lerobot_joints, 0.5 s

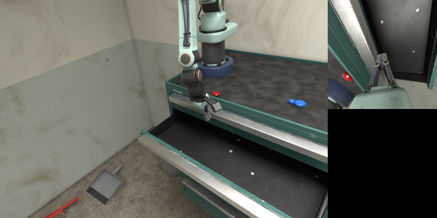R joints 71 61 6 105 -3 32 -66, 149 -263 920, 0 34 -94, 0 -94 -34, 0. Camera 508 -749 1375, -64 53 -55, 70 70 -15
{"j1.pos": 70.9, "j2.pos": 61.4, "j3.pos": 5.7, "j4.pos": 104.7, "j5.pos": -3.0, "j6.pos": 32.3, "j7.pos": -66.2, "grip.pos": 0}

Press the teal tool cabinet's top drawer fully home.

{"j1.pos": 70.3, "j2.pos": 58.0, "j3.pos": 5.1, "j4.pos": 106.4, "j5.pos": -2.8, "j6.pos": 32.7, "j7.pos": -67.4, "grip.pos": 0}
